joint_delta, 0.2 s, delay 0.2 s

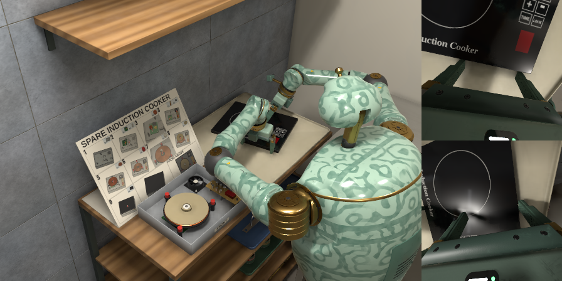R joints 108 51 -100 83 -101 71 -14, 643 -286 32, 30 27 -91, 43 -89 -12, 110. L joints 94 -2 -79 74 -136 101 -24, 540 -109 22, 10 -22 -97, -92 -39 -1, 110. Torso joints 221. Base. Camera -353 907 1079, 60 -52 -61, -65 -76 1

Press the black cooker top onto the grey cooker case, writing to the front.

R495453500448592529281498 L482499495619412546764499 B500500500
